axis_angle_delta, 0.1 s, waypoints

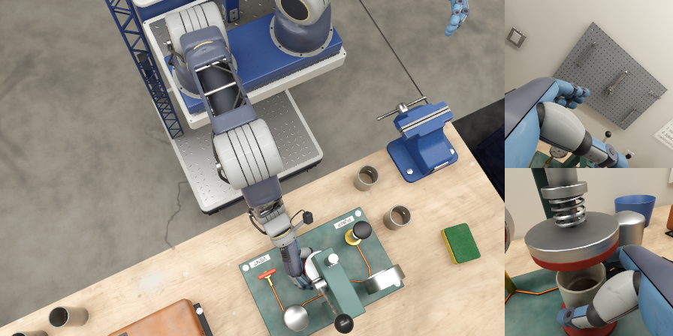R 752 -88 75, 53 63 -57, 77 -64 0, 55, tips 13 4 104, 18 71 105, 3 73 105, -11 73 102. L 465 192 590, 43 -90 1, -90 -43 0, 81, tips 13 10 103, 18 -89 104, 3 -89 105, -11 -90 102. Camera 778 -269 1222, -28 12 -95, 43 90 -1

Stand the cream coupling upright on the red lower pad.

right position: -0.1 0.0 0.1; rotation: 0.70 -0.04 -0.72 0.2; gripper: 6.3; thumb: 0.0 -0.3 0.0; index: 0.0 0.7 0.0; middle: 0.0 0.4 0.0; ring: 0.0 0.5 0.0
left position: 0.0 0.0 0.0
